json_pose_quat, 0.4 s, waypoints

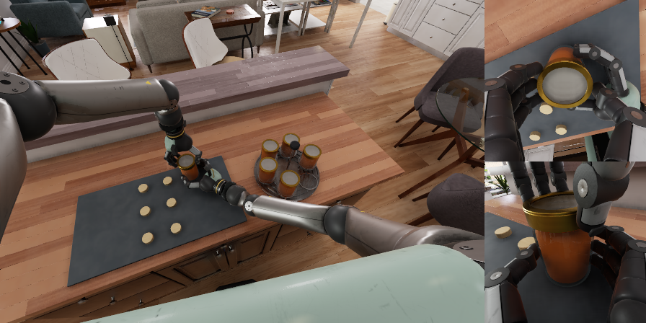R 620 104 52, 70 70 -13, 71 -71 0, 63, tips 0 -40 145, 23 41 146, 0 40 146, -23 40 146. L 626 109 116, 0 0 -100, -29 -96 0, 70, tips 0 44 145, 23 -37 147, 0 -44 147, -23 -36 147. Base. Camera 129 -14 738, 58 -12 -80, -19 -98 0
{"right": {"position": [0.620, 0.104, 0.052], "rotation": [0.253, -0.696, -0.288, -0.607], "gripper": 0.063, "thumb": [0.000, -0.040, 0.145], "index": [0.023, 0.041, 0.146], "middle": [0.000, 0.040, 0.146], "ring": [-0.023, 0.040, 0.146]}, "left": {"position": [0.626, 0.109, 0.116], "rotation": [0.001, -0.989, 0.147, 0.000], "gripper": 0.070, "thumb": [0.000, 0.044, 0.145], "index": [0.023, -0.037, 0.147], "middle": [0.000, -0.044, 0.147], "ring": [-0.023, -0.036, 0.147]}, "base": [0.000, 0.000, 0.000]}

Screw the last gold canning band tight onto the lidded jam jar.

{"right": {"rotation": [0.254, -0.696, -0.289, -0.607], "gripper": 0.048, "thumb": [0.000, -0.010, 0.137], "index": [0.023, 0.022, 0.144], "middle": [0.000, 0.022, 0.144], "ring": [-0.023, 0.022, 0.143]}, "left": {"position": [0.627, 0.109, 0.115], "rotation": [0.001, -0.971, -0.237, 0.001], "gripper": 0.077, "thumb": [0.000, 0.047, 0.145], "index": [0.023, -0.041, 0.146], "middle": [0.000, -0.047, 0.147], "ring": [-0.023, -0.040, 0.146]}}
